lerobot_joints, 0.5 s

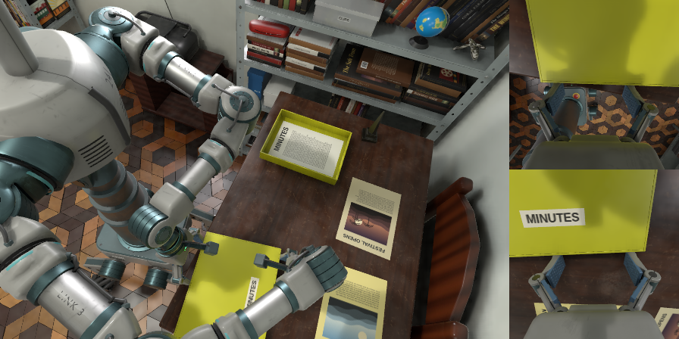R joints 83 32 -86 76 -88 94 -133, 535 -180 12, -26 4 -96, 4 100 3, 96. L joints 84 -13 -99 102 -116 92 113, 313 -174 11, 25 -1 -97, -4 -100 0, 95. Torso joints 278. Base. Camera 466 -342 785, -6 51 -86, 98 18 4
{"right_j1.pos": 83.0, "right_j2.pos": 31.6, "right_j3.pos": -85.6, "right_j4.pos": 76.3, "right_j5.pos": -88.0, "right_j6.pos": 94.4, "right_j7.pos": -133.3, "right_grip.pos": 100, "left_j1.pos": 83.8, "left_j2.pos": -12.5, "left_j3.pos": -98.9, "left_j4.pos": 101.5, "left_j5.pos": -116.5, "left_j6.pos": 92.2, "left_j7.pos": 113.2, "left_grip.pos": 98, "t1.pos": 277.9, "forward.pos": 0.0, "left.pos": 0.0, "turn_left.pos": 0.0}

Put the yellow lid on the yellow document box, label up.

{"right_j1.pos": 83.7, "right_j2.pos": 32.1, "right_j3.pos": -85.2, "right_j4.pos": 77.8, "right_j5.pos": -86.9, "right_j6.pos": 95.6, "right_j7.pos": -132.2, "right_grip.pos": 100, "left_j1.pos": 84.9, "left_j2.pos": -12.1, "left_j3.pos": -97.6, "left_j4.pos": 101.8, "left_j5.pos": -115.9, "left_j6.pos": 93.0, "left_j7.pos": 112.8, "left_grip.pos": 98, "t1.pos": 277.9, "forward.pos": -0.1, "left.pos": 0.0, "turn_left.pos": 0.0}
